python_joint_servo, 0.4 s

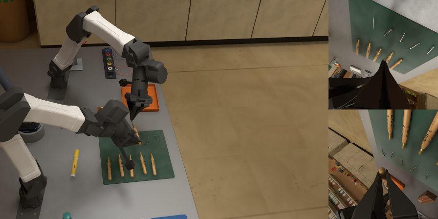R joints 27 -12 137 7 73 -81, 396 -121 100, 51 58 -64, -69 -18 -71, 10. L joints 37 29 72 61 62 -31, 374 -7 107, -7 -53 -84, 94 24 -23, 1. Camera 363 -1109 1133, 8 74 -66, 100 -4 8
right.servo_j([0.470, -0.213, 2.393, 0.120, 1.279, -1.411])
right.gripper.move(0.010)
left.servo_j([0.638, 0.514, 1.265, 1.064, 1.082, -0.548])
left.gripper.move(0.001)

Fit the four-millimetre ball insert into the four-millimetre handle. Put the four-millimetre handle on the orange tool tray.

right.servo_j([0.468, -0.213, 2.393, 0.120, 1.292, -1.411])
right.gripper.move(0.000)
left.servo_j([0.643, 0.525, 1.249, 1.064, 1.088, -0.542])
left.gripper.move(0.000)
